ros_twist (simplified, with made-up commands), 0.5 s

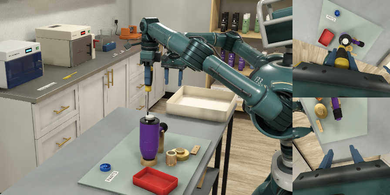R 494 -257 1113, 0 -1 -100, 100 -8 0, 52. L 528 40 1206, 0 1 -100, 6 -100 -1, 29. Base. Camera 143 1372 1622, 27 -90 -33, -96 -29 2

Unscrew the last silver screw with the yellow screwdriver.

right_twist: {linear: {x: 0.000, y: 0.000, z: 0.000}, angular: {x: 0.00, y: 0.00, z: 0.00}}
right_gripper: {position: 0.052}
left_twist: {linear: {x: -0.001, y: -0.020, z: 0.003}, angular: {x: 0.00, y: 0.00, z: -1.34}}
left_gripper: {position: 0.001}
cmd_vel: {linear: {x: 0.000, y: 0.000}, angular: {z: 0.000}}
